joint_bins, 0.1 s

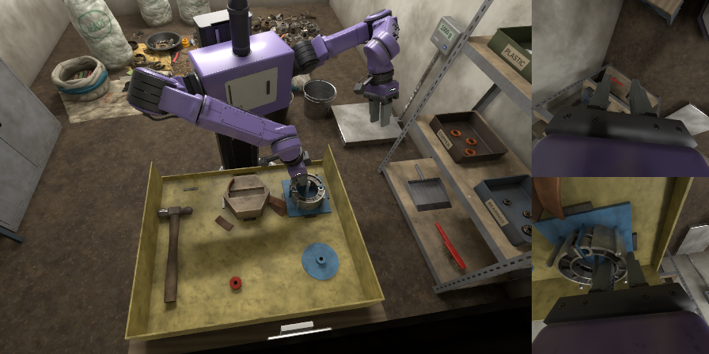R joints 134 19 51 105 -33 -49 0, 472 21 59, 11 36 -93, -95 30 1, 25. L joints 152 72 56 124 64 106 -79, 457 296 187, 42 5 -91, -91 6 -42, 35. Torso joints 647. Base. Camera 835 -302 756, -50 25 -83, 45 89 0

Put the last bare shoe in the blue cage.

128 128 128 128 128 128 128 96 128 128 128 128 128 128 128 96 128 128 128 128
